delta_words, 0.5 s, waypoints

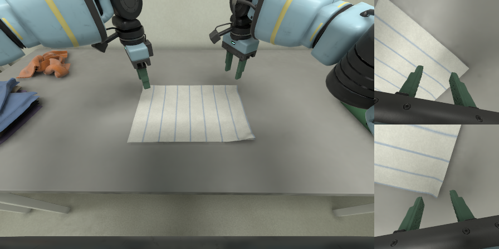R 170 283 476, 7 100 4, -45 -1 89, 50. L -145 275 410, 0 100 0, -45 0 89, 51. Base. Head 0 52. Camera 372, 0 78 62, 100 0 0

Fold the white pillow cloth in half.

R left 45 down 1 away 1 tipaway 4 ccw 27 tipright 3 open 3 L right 52 up 3 near 80 ccw 27 open 3 B500500500
